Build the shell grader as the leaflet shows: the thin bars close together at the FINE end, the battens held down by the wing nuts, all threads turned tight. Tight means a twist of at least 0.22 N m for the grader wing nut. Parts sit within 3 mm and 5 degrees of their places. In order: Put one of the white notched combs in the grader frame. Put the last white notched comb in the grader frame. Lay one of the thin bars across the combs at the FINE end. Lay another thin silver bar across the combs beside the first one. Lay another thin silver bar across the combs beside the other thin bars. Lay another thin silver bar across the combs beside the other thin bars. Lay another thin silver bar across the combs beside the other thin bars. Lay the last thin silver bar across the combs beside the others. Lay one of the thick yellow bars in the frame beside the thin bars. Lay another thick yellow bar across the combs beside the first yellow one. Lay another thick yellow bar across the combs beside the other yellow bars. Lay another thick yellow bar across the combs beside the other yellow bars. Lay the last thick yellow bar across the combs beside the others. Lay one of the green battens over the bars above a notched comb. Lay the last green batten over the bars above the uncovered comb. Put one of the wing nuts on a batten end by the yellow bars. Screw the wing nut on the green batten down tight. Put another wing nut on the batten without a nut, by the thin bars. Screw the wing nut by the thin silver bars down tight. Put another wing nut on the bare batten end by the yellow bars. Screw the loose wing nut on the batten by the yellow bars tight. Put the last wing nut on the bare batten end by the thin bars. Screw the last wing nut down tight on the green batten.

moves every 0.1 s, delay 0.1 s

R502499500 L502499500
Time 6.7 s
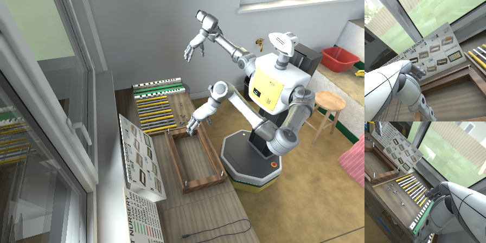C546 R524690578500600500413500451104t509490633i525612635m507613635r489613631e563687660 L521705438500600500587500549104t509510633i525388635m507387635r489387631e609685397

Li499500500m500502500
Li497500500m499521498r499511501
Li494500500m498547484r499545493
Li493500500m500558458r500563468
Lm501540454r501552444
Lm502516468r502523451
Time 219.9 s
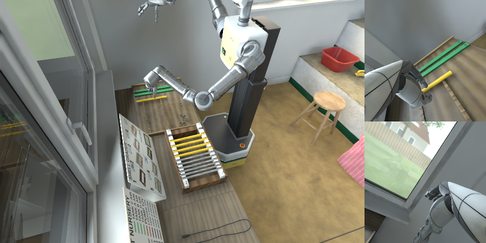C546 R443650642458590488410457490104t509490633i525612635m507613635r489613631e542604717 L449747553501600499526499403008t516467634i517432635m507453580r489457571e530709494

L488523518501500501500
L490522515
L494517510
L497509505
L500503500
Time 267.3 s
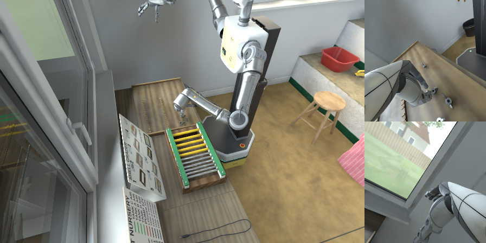C546 R443650641458590488410457490104t509490633i525612635m507613635r489613631e542604717 L499764519500600500514500401004t516464634i517435635m507453581r489456571e579719461

L501505500
hold
L501499500
Lt500499500i500502500
Lt501495500i501505500
hold
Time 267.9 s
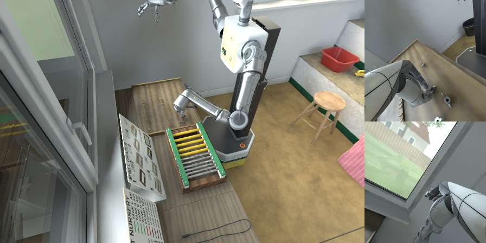C546 R443650641458590488410457490104t509490633i525612635m507613635r489613631e542604717 L499766519500600500514500401003t516464634i517436636m507453581r489456571e579720461

Lt501496500i501505500
Lt500496500i500505500
Li500505500
Lt500499500i500502499
Lt501485494i503516493m500500498r500500499
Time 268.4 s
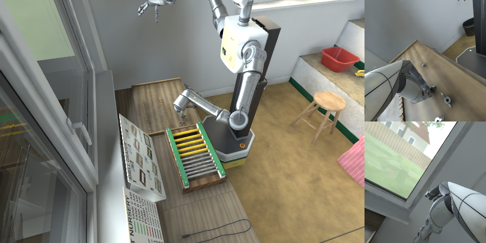C546 R443650641458590488410457490104t509490633i525612635m507613635r489613631e542604717 L499765519500600500514500401000t517459635i517442636m507453581r489456571e579720461

Lt503470485i506530483m500500496r500500497
Lt506459476i509539474
Lt505461478m500500497r500500497
Lt505463479m500500497r500500497
Lt505463479m500500497r500500497
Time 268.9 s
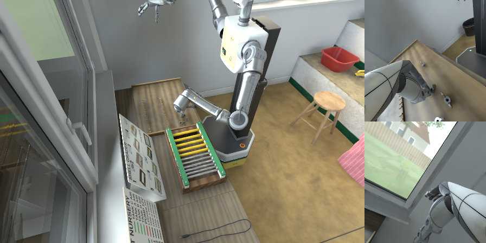C546 R443650641458590488410457490104t509490633i525612635m507613635r489613631e542604717 L499766519500600500514500401000t518456633i518443635m507453576r489456567e579720461

Lt505463479m500500497r500500497
Lt505463479m500500497r500499497
L501498500t505463479m500500497r500499497
L501494500t505463479m500500497r500499497
L501487500t505463479m500500497r500499498
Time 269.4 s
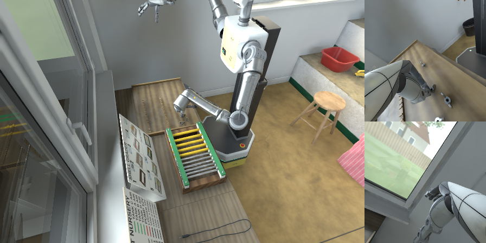C546 R443650641458590488410457490104t509490633i525612635m507613635r489613631e542604717 L499765519500600500514500401000t518456633i518443635m507453571r489455562e579719461

L500478498t505463479m500499497
L499470495t505463479r500498499
L498461491t505463479
L497454487500499500500t505463479
L495455484501495500500t505463479
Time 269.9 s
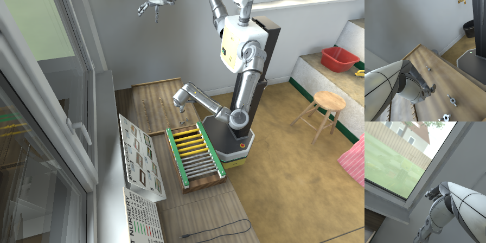C546 R443650641458590488410457490104t509490633i525612635m507613635r489613631e542604717 L498750516500600500514500401000t518456633i518443635m507451568r489453560e577714457

L494462481501490500500t505463479
L494476480501485500500t505463479
L495489480501483501500t504463479
L495496481501482501500t504463479
L495498481501482501500t504463479
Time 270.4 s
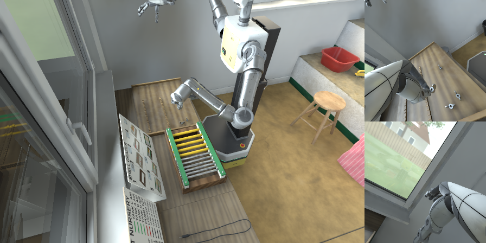C546 R443650641458590488410457490104t509490633i525612635m507613635r489613631e542604717 L493736505499600501540502408000t518456633i518443635m507451568r489453560e581706451

L495499482501481501500t504463479
L495498482500481502500t504463479
L495498482500482502500t504463479
L495498481500482502500t504463479
L495498481501482502500t504463479
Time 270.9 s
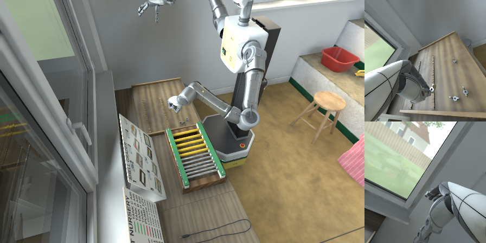C546 R443650641458590488410457490104t509490633i525612635m507613635r489613631e542604717 L490736496496600502566504425000t518456633i518443635m507451568r489453560e587706450

L495498482501482501500t504463479
L495498482500481501500t504463479
L495497482500481502500t504463479e505509504
L495498483500482502500t504463479e504511505
L495498483500482501500t504463479
